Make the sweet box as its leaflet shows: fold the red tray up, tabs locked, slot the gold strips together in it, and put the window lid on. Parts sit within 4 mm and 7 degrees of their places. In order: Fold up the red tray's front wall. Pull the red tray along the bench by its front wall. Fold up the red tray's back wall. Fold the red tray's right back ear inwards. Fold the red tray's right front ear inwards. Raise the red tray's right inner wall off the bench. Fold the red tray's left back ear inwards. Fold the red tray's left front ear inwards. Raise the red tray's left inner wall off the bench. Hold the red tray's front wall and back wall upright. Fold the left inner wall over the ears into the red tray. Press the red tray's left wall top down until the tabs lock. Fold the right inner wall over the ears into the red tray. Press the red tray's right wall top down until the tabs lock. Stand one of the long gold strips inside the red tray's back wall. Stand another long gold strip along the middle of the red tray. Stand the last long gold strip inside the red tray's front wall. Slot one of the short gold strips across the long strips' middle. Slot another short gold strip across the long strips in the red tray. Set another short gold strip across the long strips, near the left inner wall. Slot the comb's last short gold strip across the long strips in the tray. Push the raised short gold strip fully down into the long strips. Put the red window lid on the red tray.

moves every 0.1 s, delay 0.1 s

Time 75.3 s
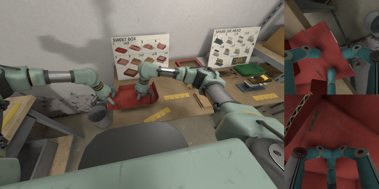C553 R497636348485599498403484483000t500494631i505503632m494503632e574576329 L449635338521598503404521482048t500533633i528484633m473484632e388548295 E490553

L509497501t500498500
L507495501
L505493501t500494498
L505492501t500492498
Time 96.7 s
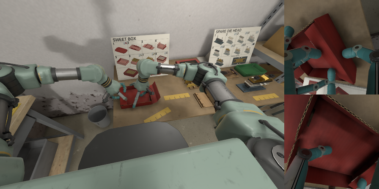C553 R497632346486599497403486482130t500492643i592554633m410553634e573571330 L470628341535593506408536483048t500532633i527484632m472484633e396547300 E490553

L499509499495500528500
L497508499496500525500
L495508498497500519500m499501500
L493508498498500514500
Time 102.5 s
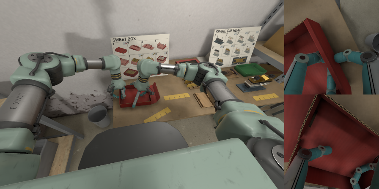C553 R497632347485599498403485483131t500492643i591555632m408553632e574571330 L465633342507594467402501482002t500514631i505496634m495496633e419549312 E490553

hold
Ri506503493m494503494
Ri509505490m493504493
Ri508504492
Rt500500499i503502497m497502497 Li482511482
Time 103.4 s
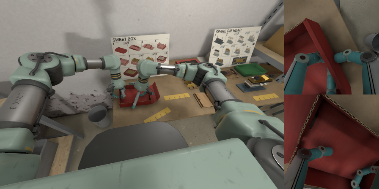C553 R497633346487599498403486482139t500495640i598558626m401557626e573571330 L465633342507594467402500482002t500514631i505496634m495496633e419549312 E490553

Rt500501500m503498503 Lm518511482
Rt500499503i499500500
Rt500497504i498500501m503498503
Rt500497504i497500502m503499502
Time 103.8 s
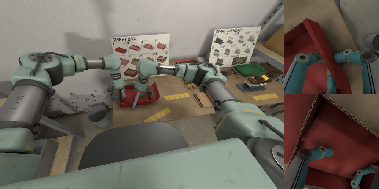C553 R497633346487599498403486482135t500496640i596557628m403555627e573571330 L465633342507594467402500482002t500514631i505496634m495496633e419549312 E490553

Rt500496504i499500501m503500502
hold
R500494499t500498500m498502498 L500500499t500491495i485510485m516509485
R500482498t500497500 L500502499t500492496i486509487m515508487
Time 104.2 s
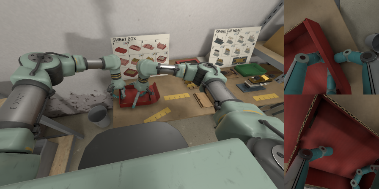C553 R497632346487599498403486482135t500495641i595557628m404555628e573571330 L465633342507594467402501482002t500514631i505496634m495496633e419549312 E490553

R500470498t500495501i501500500 L500505499t500493497i487508488m514508488
R500461499t500498500m499501499 L500506499t500494497i488508489m512508490
R500465499t500501500i502499499 L500505498i489507489m512507490
R500476499i503500498 Lt500494497i489507490m511507491
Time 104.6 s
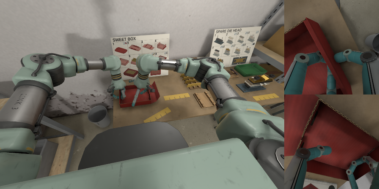C553 R497622346487599498403486482140t500492642i596557628m402557626e573564331 L465634342507594467402501482002t500514632i505497634m495497633e419550312 E490553

Rt500502500 L499503498m510506491
Ri502501497
Ri502501497 Li490506491m510506492
Ri503501497
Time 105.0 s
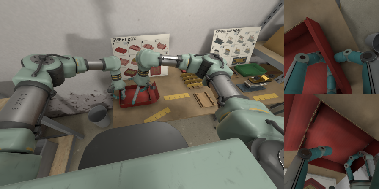C553 R497620346487599498403487482139t500494642i597557628m402557626e573562332 L465635342507594467402501482002t500514632i505497634m495497633e419551312 E490553

Ri503501497 L500499499500500500500
hold
Ri502501497
Ri502501497
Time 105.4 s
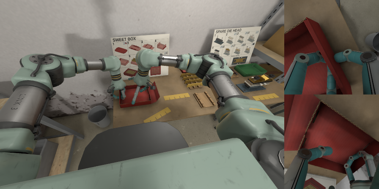C553 R497620346487599498403487482140t500494642i599558625m402557626e574562332 L465635342507595468402501482002t500514632i505497634m495496633e419550312 E490553

hold
Ri502501497
R500499498i502501497 L499501497498500501500m509506493
L498502496
Ri502501497
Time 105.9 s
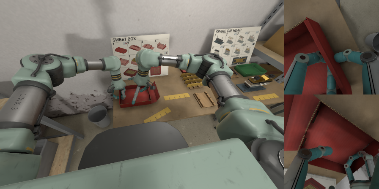C553 R497620346487599498403486482138t500494642i597556628m402557626e573562332 L465635342507594468402501482002t500514632i505496634m495496633e419550312 E490553

Ri502501497 L498502496498500501500
Lt500494496
R499498499i502501497
hold
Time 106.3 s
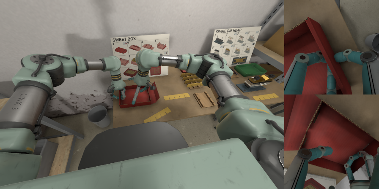C553 R497620346487599498403486482137t500494642i595555630m402557626e573562332 L465635342507594467402500481002t500515632i505497634m495497633e419551312 E490553

Ri502501497
Ri502502497
Ri502502497
R499498498i503501497
Ri503501497
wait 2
Rt500497500i494497505m509494509 Lm508505494
Rt500480494i468482515m536479520
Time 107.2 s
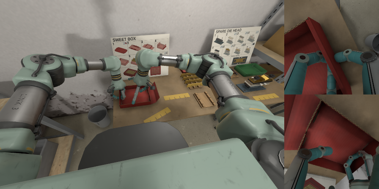C553 R497620346487599498403486482134t500493642i592553633m404556628e573562332 L465635342507594467402500481002t500515632i505497634m495497633e419551312 E490553

Rt500475491i468482514m536479519
Rm526485510
Ri489494500m516491502
Ri491494500m512493501
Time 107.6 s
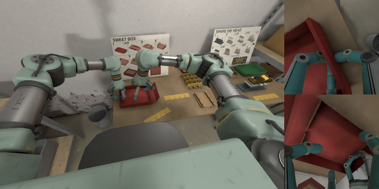C553 R497620346487599498403486482097t500469633i560535647m440535646e573562332 L465635342507594467402500481002t500515632i505497634m495497633e419551312 E490553

Ri491494500m511494500
Ri490494500m511494500
Ri490495500m510494500
Rt500499501i490495500m511494500
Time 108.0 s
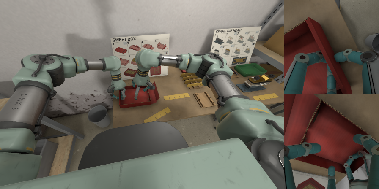C553 R497620346487599498403486482078t500468633i548528647m454527646e573562332 L465635342507594467402500481002t500515632i505497634m495497633e419551312 E490553

Rt500496505i490494500m511494497 Lt500493495m508505495
Rt500494507i490494496m510494493
Rt500494506i490494491m511494488
Rt500496504i489494487m505497494
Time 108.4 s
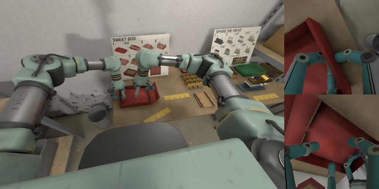C553 R497620346487599498403486482063t500463639i537521645m466520642e573562332 L465635342507594467402500481002t500514632i505496634m495497634e419551312 E490553

Ri496498494m504498494
Ri496498494m503498496
Rt500503499i499499500m502498499
Rt500502498i500500499m500500499
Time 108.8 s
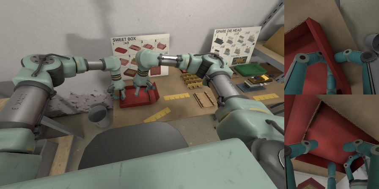C553 R497620346487599498403486482052t500462641i528516634m472516634e573562332 L465635342507594467402500481002t500514632i505496634m495497634e419551312 E490553

Rt500505495i499499499m500500499
Rt500506492i499499498
Rt500505497i496498498m503498498
Rt500499500i500500499m500500499
Rt500501498
hold
Rt500502498m499500501 Lm507505496
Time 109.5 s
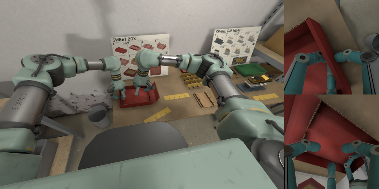C553 R497620346487599498403486482047t500468633i528516632m472516632e573562332 L465635342507594467402500481002t500514632i505496634m495497634e419551312 E490553

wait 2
R489500481505490507500
R479501464510479513500
R471502449516470518500 Lt500492494
R468501446518468519500
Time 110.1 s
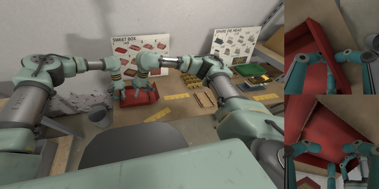C553 R493620340479598501407480469047t500468633i528516632m472516633e575567330 L465635342507594467402500481002t500514632i505496634m495497634e419551312 E490553

R466503449520469518500
R463504455519471516500
R462508472515478512500
R465509490510487507500e479529494
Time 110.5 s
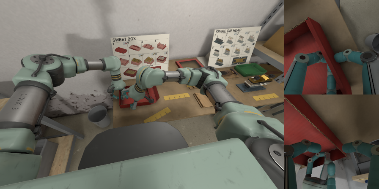C553 R481621324458590511428475435047t500468633i528516632m472516633e573579327 L465635342507594467402500481002t500514632i505496634m495496634e419551312 E490553

R476508501505494503500
R487504503
hold
hold
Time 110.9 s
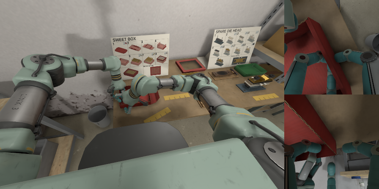C553 R474624324454588513435476428047t500468633i528516632m472516633e569584326 L465635342507594467402500481002t500514632i505496634m495496634e419551312 E490553

hold
R498504501500502501500
R495509503500504501500
R495513504
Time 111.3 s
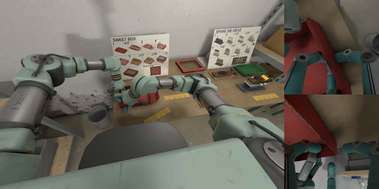C553 R473625325453587513434476429047t500468633i528516632m472516633e569585326 L465635342507594467402500481002t500514632i505496634m495496634e419551312 E490553

R497512502
R500511501
R501510499
R501509499
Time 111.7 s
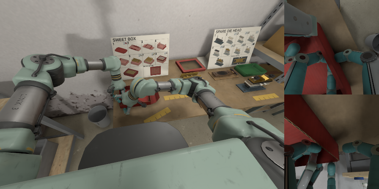C553 R472628325453587514433475430048t500468633i528516632m472516632e568588325 L465635342507594467402500481002t500514632i505496634m495496634e419551312 E490553

R501512499
R501514499m502499501
R501515499
R501514499m504498503 L499502498
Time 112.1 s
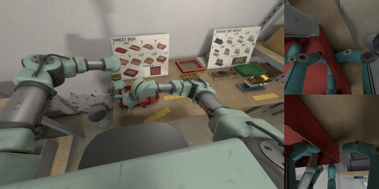C553 R472630326451586515434475430050t500468633i528516632m469518629e569590324 L465635342507594467402500481002t500514632i505496634m495496634e419551312 E490553

R501513499m505497504
Rm506496505
Rm507495506
hold
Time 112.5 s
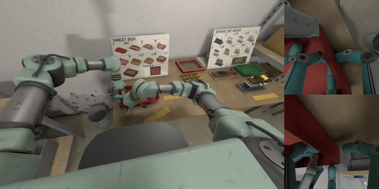C553 R472630326450585515434474430050t500468633i528516632m469519629e570590324 L465635343507594467402500481002t500514632i505496634m495496634e419551313 E490553

Rm508494506
Rm508494506
hold
Rm508493506
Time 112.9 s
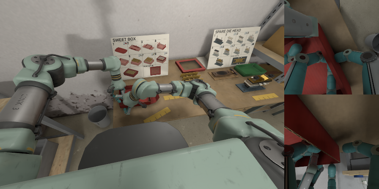C553 R472630326450585515434474430049t500469633i528516632m470518631e570590324 L465635343507594467402500482002t500514631i505496635m495496634e419551313 E490553

Rm509493506 L499501498t500494496i493505494m505504497
Rm509493505 L497500501498502500500t500498499i498501498m501501499
L496498503498504500500t500501500i501500500m499499500
Rm509493504 L496498504t500503500i502499500m498499500
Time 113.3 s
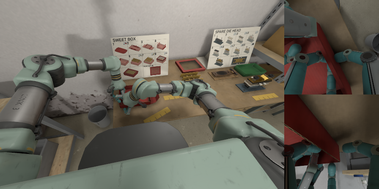C553 R472629327449585516434474429049t500469633i528516632m471517633e570590324 L464635343506594466401501483004t500515632i507495635m495495635e419552313 E490553

Lt500504499i502499499m496499499
Rm509492503 Lt500503500m496499499
Lt500499500i501500499m495499499
Lt500496500m494500499
